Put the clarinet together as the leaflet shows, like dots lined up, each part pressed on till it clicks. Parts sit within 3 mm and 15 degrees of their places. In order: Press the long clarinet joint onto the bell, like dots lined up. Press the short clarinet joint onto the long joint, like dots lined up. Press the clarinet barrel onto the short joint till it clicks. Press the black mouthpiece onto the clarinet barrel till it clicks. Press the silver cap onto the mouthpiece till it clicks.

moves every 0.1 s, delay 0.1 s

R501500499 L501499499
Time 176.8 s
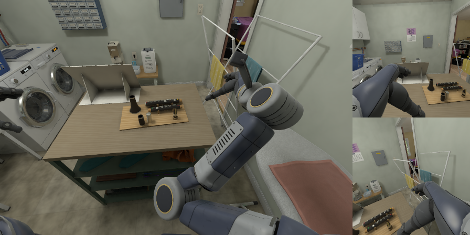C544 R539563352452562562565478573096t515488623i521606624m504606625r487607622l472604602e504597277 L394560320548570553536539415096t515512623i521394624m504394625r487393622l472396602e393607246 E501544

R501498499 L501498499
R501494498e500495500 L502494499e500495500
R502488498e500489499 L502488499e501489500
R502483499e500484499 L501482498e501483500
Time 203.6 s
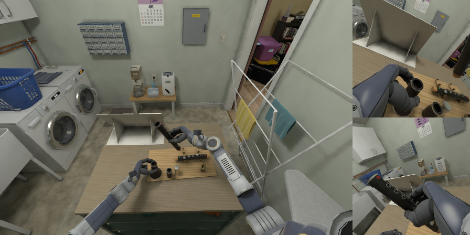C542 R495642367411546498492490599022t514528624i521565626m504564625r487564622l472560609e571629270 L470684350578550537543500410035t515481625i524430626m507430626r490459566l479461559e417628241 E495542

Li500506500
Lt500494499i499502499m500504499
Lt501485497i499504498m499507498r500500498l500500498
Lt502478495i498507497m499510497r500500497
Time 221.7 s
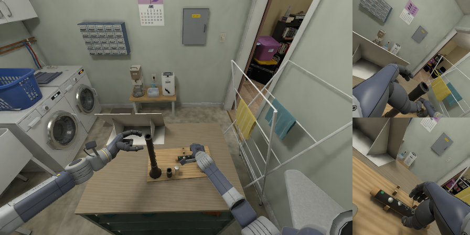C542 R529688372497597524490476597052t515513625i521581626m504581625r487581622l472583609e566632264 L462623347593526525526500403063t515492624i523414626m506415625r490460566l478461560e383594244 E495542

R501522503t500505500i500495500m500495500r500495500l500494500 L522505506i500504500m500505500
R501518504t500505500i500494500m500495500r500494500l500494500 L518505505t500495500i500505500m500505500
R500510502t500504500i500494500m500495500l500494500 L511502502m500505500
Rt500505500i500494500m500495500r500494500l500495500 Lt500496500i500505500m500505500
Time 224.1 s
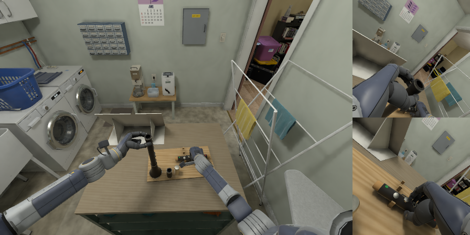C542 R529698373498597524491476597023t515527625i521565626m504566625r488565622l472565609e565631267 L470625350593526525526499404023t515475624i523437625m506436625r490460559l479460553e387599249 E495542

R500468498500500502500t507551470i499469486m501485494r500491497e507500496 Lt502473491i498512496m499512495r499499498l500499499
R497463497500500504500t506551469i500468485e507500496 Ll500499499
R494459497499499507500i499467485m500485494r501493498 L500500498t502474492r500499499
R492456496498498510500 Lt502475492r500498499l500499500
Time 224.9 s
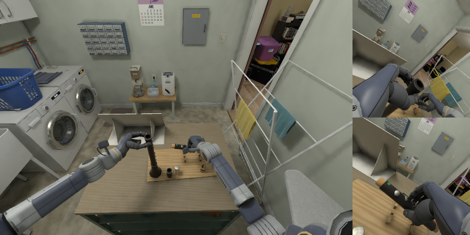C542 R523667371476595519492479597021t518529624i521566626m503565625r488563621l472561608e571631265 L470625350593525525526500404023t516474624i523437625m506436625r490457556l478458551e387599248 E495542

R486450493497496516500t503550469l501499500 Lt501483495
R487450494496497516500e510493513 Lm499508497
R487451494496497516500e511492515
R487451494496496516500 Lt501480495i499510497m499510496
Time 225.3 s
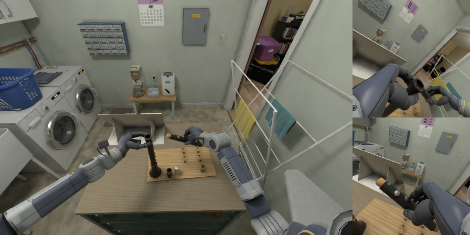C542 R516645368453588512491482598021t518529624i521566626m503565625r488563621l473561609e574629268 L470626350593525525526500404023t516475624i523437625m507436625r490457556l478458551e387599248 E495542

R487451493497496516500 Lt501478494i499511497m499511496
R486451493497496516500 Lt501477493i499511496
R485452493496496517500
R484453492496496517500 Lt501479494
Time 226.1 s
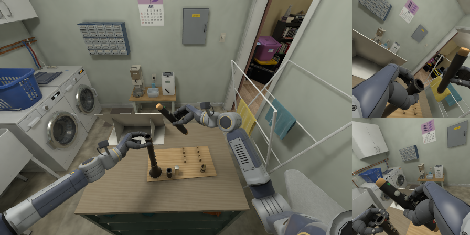C542 R500603362416555496488488598021t517529624i521566626m503565625r487563621l473561609e576623279 L470626350593526525526499404023t516474624i524437625m506436625r490457556l478458551e387599248 E495542

R475469489496496518500e490501505
R472474488496496517500e488503502
R469481486496497517500e485505498
R466487485496497518500e484507495 Lt500480494
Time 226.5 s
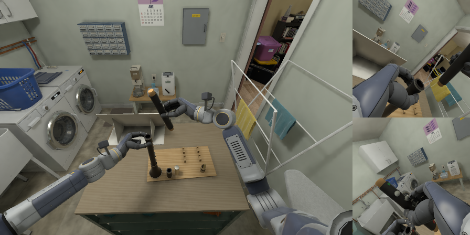C542 R488589357406531488484491598021t517529624i521566626m503565625r487564621l473561609e573622282 L470626350593526525526499404023t516474624i523437625m507436625r490457556l478458551e387599248 E495542

R467493486497496517500
R472498488497497515500t501550470m501484493
R482507492498498510500
R492513496
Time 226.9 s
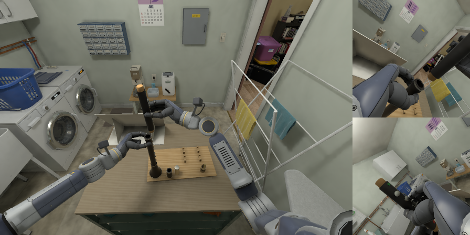C542 R474584352402506482482492598021t517529624i521566626m503565625r487564622l473561609e566626279 L470626350593525525526500404023t516474624i523437625m507436625r490457556l478458551e387599248 E495542

R499510498500500501500
hold
hold
hold
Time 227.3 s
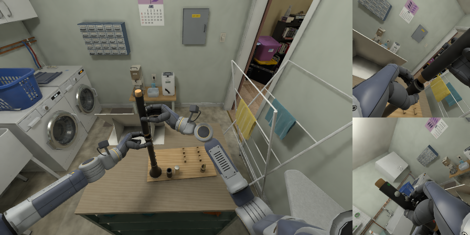C542 R472588351402502481481492598021t516529624i521565626m503565625r487564622l473561609e564627276 L470626350593525525526499404023t516474624i523437625m507436625r490457556l478458551e387599248 E495542

hold
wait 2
R502498498
Rm502484492l499500500
hold
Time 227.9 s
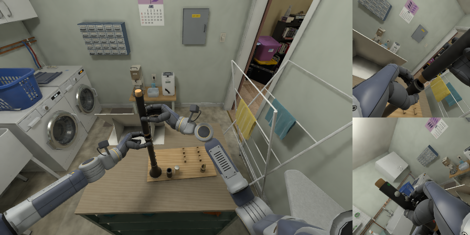C542 R472588351402502481481492598021t516529624i521565626m503565625r487564622l473561609e564627276 L470626350593525525526499404023t516474624i523437625m507436625r490457556l478458551e387599248 E495542

hold
R503500500 L502500500
R504501502499500499500 L502501502499500501500
L502501502
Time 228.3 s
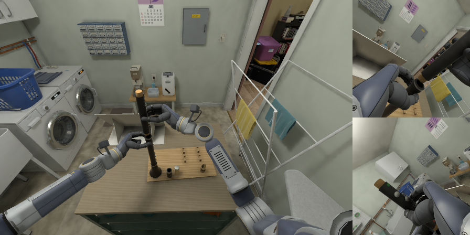C542 R472588351402502481481492598021t516529624i521565626m505565625r487564622l472562609e565627276 L470626351593526525526499404023t516474624i523437625m507436625r490457556l478458551e387599249 E495542

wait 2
L501500498
Rm500484493l500498500
R501500498499502500500
R502502498498503499500
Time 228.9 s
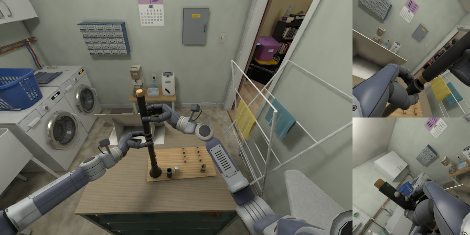C542 R473589351402503481481493598021t516529624i521565626m505565625r487564622l472562609e565627276 L471626351593526525526499404023t516474624i523437625m507436625r490457556l478458551e387598250 E495542

R502503498
R501503498
R500504498
R501505499
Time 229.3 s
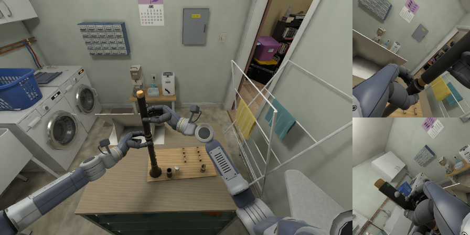C542 R473590351401503484484495599021t516529624i521565626m505565625r487564622l473562609e565628275 L470626351593526525526499404023t516474624i523437625m507436625r490457556l478458551e387598250 E495542

R501505499
R501504499
R501504498 Lt499480494i499509497
R501506499t501549470i498467484m500484492l501497500
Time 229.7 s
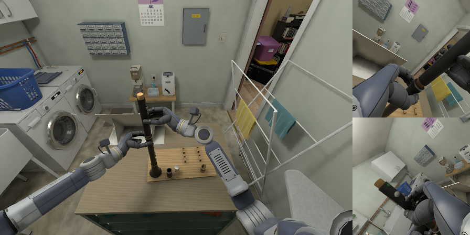C542 R473592351401503484484495598021t516529624i521565626m505565625r488564622l473561609e564629274 L470626351593526525526499404023t516474624i523437625m507436625r490457556l478458551e387598250 E495542

R501506499
R501506499
R500507499
R500508499
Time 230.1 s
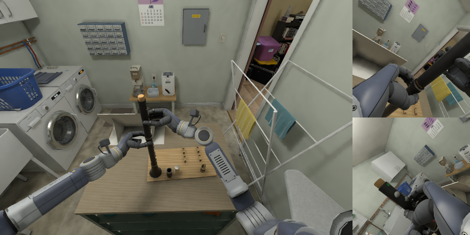C542 R473594351401503484484494598021t516529624i522565626m505565625r488564622l473561610e564629273 L470626351593526525526499404023t516474624i523437625m507436625r490457556l478458551e387598250 E495542

R500509499499500499500
R500510499t501550471l500499499
R499510499
R499512499
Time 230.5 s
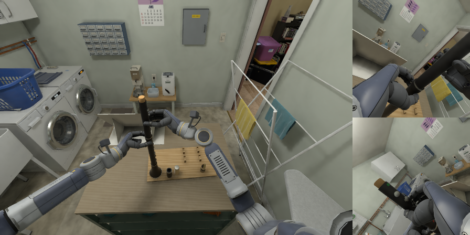C542 R473595352401503484484494599021t517529624i522565626m505565625r488564622l474561609e564629272 L470626351593526525526499404023t516474624i523437625m507436625r490457556l478458551e387598251 E495542

R500514499t506551469i498469486m500485494l499498500
R500516499
R500499500499500499500 Lt499479494i499510497m499511496
hold
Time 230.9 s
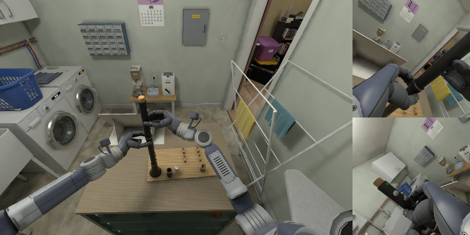C542 R473596352401502484484493599021t521529624i521565626m505565625r488564622l474561609e563630272 L471626352593527525526499404023t516474624i523436625m507436625r490457556l478458551e387598251 E495542

hold
hold
hold
hold
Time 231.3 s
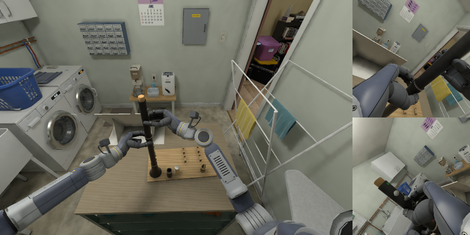C542 R473596351401503484484494599021t520530624i520566626m504565625r487564622l472561609e564629271 L471626351593526525526499404023t516474624i524437625m507436625r490457556l478458551e387598250 E495542

R500499498499499499500t502536483i500478492m500490496r501495499 L501500499500499500500t499486496i499506498m499507497
Rt500509498i500495499m500497499r500499500l500499500 Lt500497500i500501500m500502500
R500500499499499500500t500499500i500501500m500501500r500501500l500501500 Lt500501500i500499500m500499500
Rt500498500i500502500m500502500r500502500l500503500 Lt500502500i500497500m500498500
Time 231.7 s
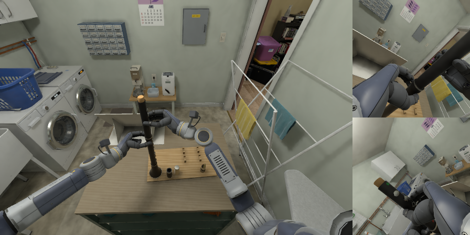C542 R473595351401504484483494598022t519529624i519566626m504566625r487564622l472561609e564629272 L470626351593526526527498404024t516475624i524436625m506436625r490457556l478458551e387598250 E495542

Rt500498500i500503500m500503500r500504500l500504500 Lt500503500i500496500m500496500
R503499499t500495500i500505500m500505500r500505500l500507500 Lt500504500i500493500m500493500r500501501l500500501
R511499500t498487499i501513499m500513499r500513500l501514500 L497498498t500512500i500485500m500486500r500502504l501502503
R521499502500501500500t497483499i501517499m500518499r500517500l500521500 L492496497t499512500i500484500m500485500r500501503l500501503
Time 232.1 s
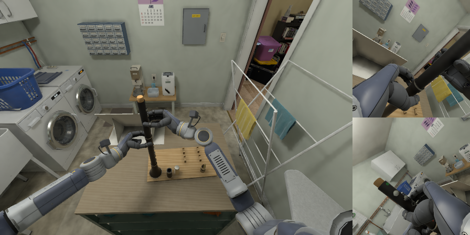C542 R473596351402504483483495598030t519525625i519570626m504570626r487569622l472565609e564629272 L471626351593526526527498404032t516479624i524432625m507431625r490457556l478458551e387599250 E495542

R532501503501501498500t497487500i501511500m500512500 L488495495500501500500r500502506l501502505
R539505504502499496500t497494500i501504500m500504500r500506499 L485494494m500495500r500500504l500501503
R533516502503497492500 L481492493r500500504l500500503
R521526500504495487500l500501500 L479489493r500500502l500500502
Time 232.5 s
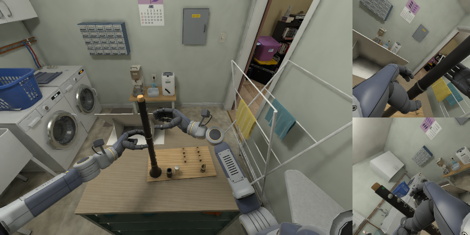C542 R485597353402507484483494598061t516509624i521585626m504585625r487585622l472586609e566630270 L465624350593526525526498404059t515490624i524416625m507416625r490459562l478461556e384595247 E495542

R510530498506495484500 L480484493501499500500r500500502
R503531496506495484500 L482479493500498500500l501500501
R501531495506495484500e507496504 L488475493500498500500r500500502l501500501
R501531496506495484500 L493472494501498500500r500501501
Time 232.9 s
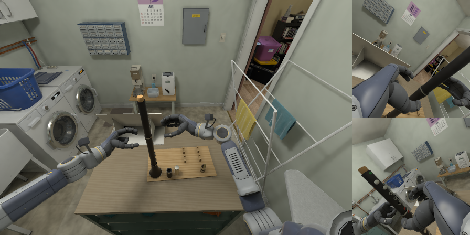C542 R491610352407529478475492596060t515509624i521585625m504584625r487585621l472587609e569629270 L456618347593526527528499404060t515491624i524416625m507416625r490459565l478461558e380587242 E495542

R502532496506495484500 L497471496501497500500r500501501
R501532495506495484500 L501471497500497500500
R502531496506495484500 L502470497500497500500
R501531496506494484500 L501470496500497500500
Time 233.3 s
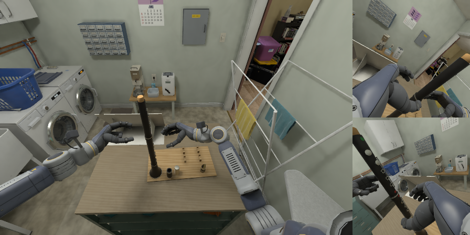C542 R492625351418552475465490593060t515509624i521585625m504584625r487585621l472587609e571628271 L454606346592526530532499405060t515491624i524416625m507416625r490460566l479461559e377578240 E495542

R501531495506495485500 L500470496501497500500
R500532494506495485500 L501470496501497500500
R500532495506495484500 L502470496500497500500
R500532495506495484500 L502470497500497500500
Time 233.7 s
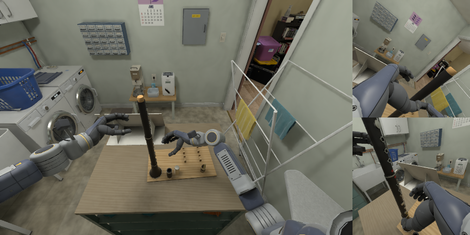C542 R492640349435571474455492589060t515509624i521585625m504584625r487585621l472587609e571628272 L454593345590526535536500407060t515491624i524416625m507416625r490460566l479461559e375568239 E495542

R500532495506495484500e502498505 L502470498501497500500
R500533495506495484500 L504471498501497500500
R501538496505495485500 L508475499e501487504
R500543495505496487500 L512479501500498499500e500494508
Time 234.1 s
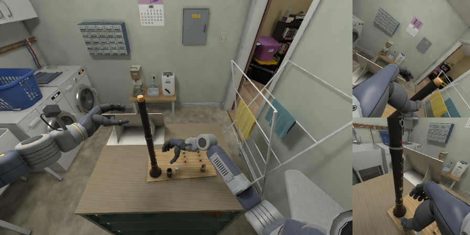C542 R493655348456587477447496585060t515509624i521585625m504584625r487585621l472587609e571627273 L455580344588526539541500409060t515491624i524416625m507416625r490460566l479461559e375556238 E495542

R500544497504497491500 L514487503
R501540497502498494500 L514494505
R501531498 L512499504
R501521499501500499500 L509500502
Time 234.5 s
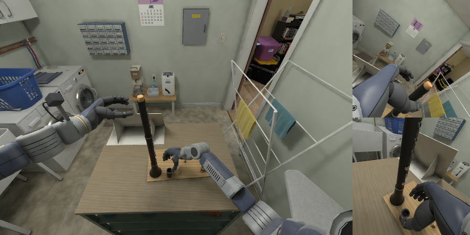C542 R493674347471594479442500582060t515509624i521585625m504584625r487585621l472587609e569628273 L460574346588526541542500409060t515491624i524416625m507416625r490460566l479461559e375555243 E495542

R501510499 L505500500
hold
hold
L501499499
